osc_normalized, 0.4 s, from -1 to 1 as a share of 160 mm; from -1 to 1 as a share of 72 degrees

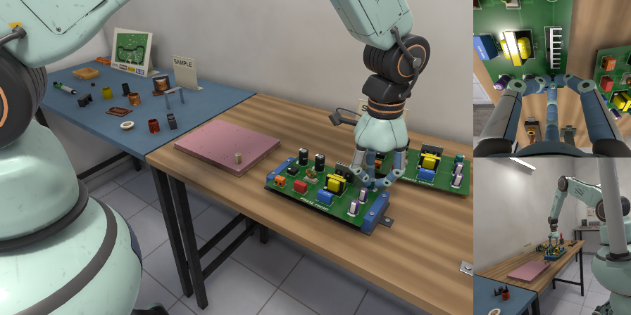R 512 -189 54, 1 -1 -100, 95 -32 2, 9, tips 0 -11 146, 11 7 146, -12 7 146. Base. Camera -7 -439 467, 49 67 -55, 78 -62 -6

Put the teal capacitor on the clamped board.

[0.003, -0.004, -0.041, 0.000, 0.000, 0.000, 0.86, 0.000, 0.000, 0.000, 0.000, 0.000, 0.000, 0.000, 0.000, 0.000, 0.000, 0.000, 0.000]
